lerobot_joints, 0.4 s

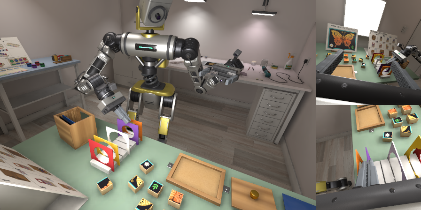R joints 34 24 -43 109 -116 70 -24, 423 25 119, 16 73 -66, 98 -21 0, 1. L joints -31 16 75 139 -61 74 -41, 261 350 300, 86 -51 -7, -51 -86 3, 110. Torso joints 397. Base. Camera 943 281 501, -86 -21 -47, -26 97 5
{"right_j1.pos": 34.4, "right_j2.pos": 24.3, "right_j3.pos": -43.2, "right_j4.pos": 109.3, "right_j5.pos": -116.1, "right_j6.pos": 70.1, "right_j7.pos": -24.3, "right_grip.pos": 1, "left_j1.pos": -31.2, "left_j2.pos": 15.9, "left_j3.pos": 75.3, "left_j4.pos": 139.0, "left_j5.pos": -61.0, "left_j6.pos": 74.4, "left_j7.pos": -41.4, "left_grip.pos": 100, "t1.pos": 397.1, "forward.pos": 0.0, "left.pos": 0.0, "turn_left.pos": 0.0}

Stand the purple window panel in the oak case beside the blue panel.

{"right_j1.pos": 41.4, "right_j2.pos": 23.6, "right_j3.pos": -41.1, "right_j4.pos": 112.8, "right_j5.pos": -112.7, "right_j6.pos": 76.7, "right_j7.pos": -17.6, "right_grip.pos": 0, "left_j1.pos": -31.2, "left_j2.pos": 15.9, "left_j3.pos": 75.3, "left_j4.pos": 139.0, "left_j5.pos": -61.0, "left_j6.pos": 74.4, "left_j7.pos": -41.5, "left_grip.pos": 100, "t1.pos": 397.1, "forward.pos": -0.1, "left.pos": 0.1, "turn_left.pos": 0.0}
